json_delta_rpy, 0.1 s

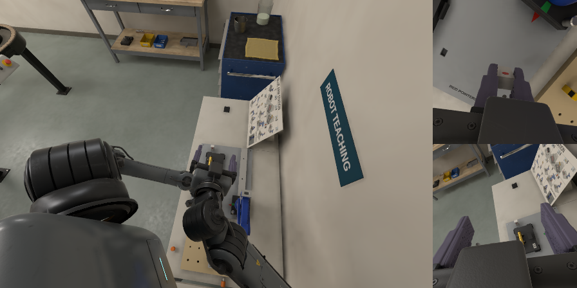R 297 251 1305, 53 73 -42, 73 -65 -20, 94. L 261 229 856, 21 -6 -98, -23 -97 1, 21. Base. Head 61 61. Camera 191 57 1782, 23 42 -88, 88 -48 0

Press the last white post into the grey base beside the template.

{"left": {"position": {"x": 1.2, "y": 6.9, "z": 2.5}, "rotation": {"roll": 0.5, "pitch": 0.3, "yaw": 4.2}, "grip": 0.00}}
